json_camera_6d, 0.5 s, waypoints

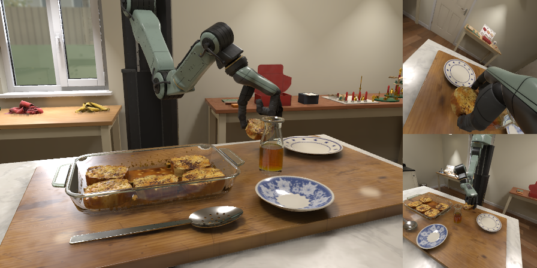R 167 -31 887, 1 96 27, 99 2 -12, 46, tips 19 11 149, 19 100 150, 8 52 85, -13 49 75. Camera 331, -1 -96 -27
{"arm": {"position": [0.167, -0.031, 0.887], "rotation": [0.120, -0.265, 0.957, 0.993, 0.025, -0.118], "gripper": 0.046, "thumb": [0.019, 0.011, 0.149], "index": [0.019, 0.100, 0.150], "middle": [0.008, 0.052, 0.085], "ring": [-0.013, 0.049, 0.075]}}

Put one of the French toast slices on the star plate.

{"arm": {"position": [0.319, -0.029, 0.927], "rotation": [0.007, -0.267, 0.964, 1.000, -0.008, -0.010], "gripper": 0.031, "thumb": [0.020, 0.014, 0.149], "index": [0.020, 0.096, 0.150], "middle": [0.008, 0.052, 0.085], "ring": [-0.013, 0.049, 0.076]}}
